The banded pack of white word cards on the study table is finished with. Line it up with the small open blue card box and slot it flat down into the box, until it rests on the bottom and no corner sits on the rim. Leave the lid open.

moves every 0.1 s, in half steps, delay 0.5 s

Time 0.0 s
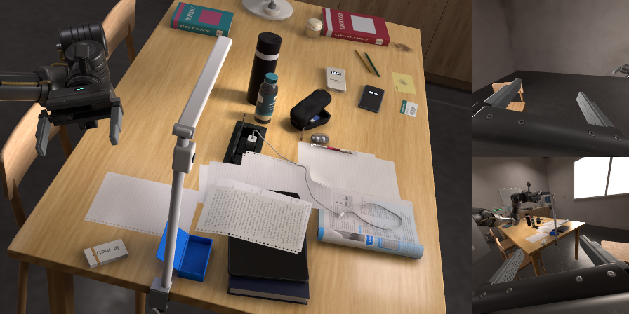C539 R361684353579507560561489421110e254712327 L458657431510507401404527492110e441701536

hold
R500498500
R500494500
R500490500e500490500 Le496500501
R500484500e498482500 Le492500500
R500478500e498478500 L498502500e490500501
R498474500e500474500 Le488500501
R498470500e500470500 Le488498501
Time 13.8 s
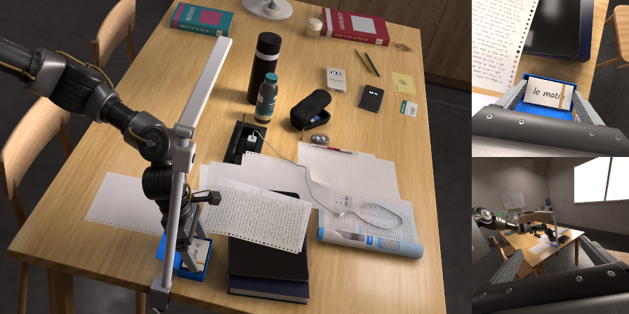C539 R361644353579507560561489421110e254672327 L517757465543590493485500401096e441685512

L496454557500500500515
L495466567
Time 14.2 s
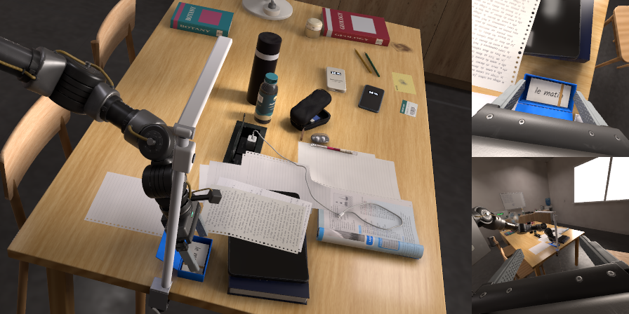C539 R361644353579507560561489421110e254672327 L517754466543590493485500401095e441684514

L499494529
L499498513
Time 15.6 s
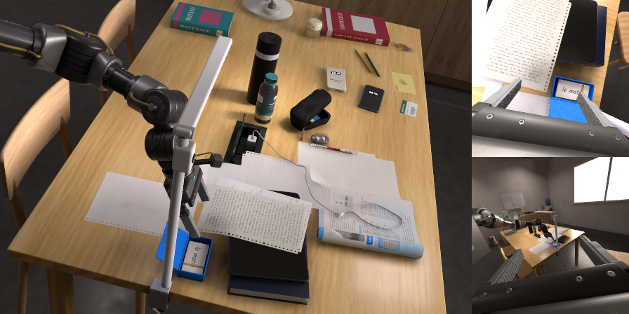C539 R361644353579507560561489421110e254672327 L517746483543590493485500401110e439675528

hold
hold
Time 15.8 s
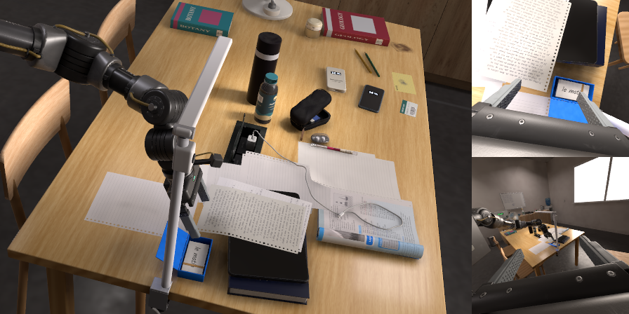C539 R361644353579507560561489421110e254672327 L517746483543590493485500401110e439675528

done
